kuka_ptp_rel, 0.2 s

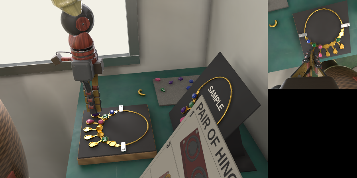R joints -44 11 38 114 -1 17 34, 320 280 61, 0 -1 -100, 19 -98 1, 0. Torso joints 258. Camera 660 -314 567, -27 79 -55, 96 29 -6

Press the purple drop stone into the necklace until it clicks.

PTP_REL {A1 -0.18, A2 0.70, A3 0.42, A4 -0.41, A5 -0.07, A6 -0.71, A7 0.25}
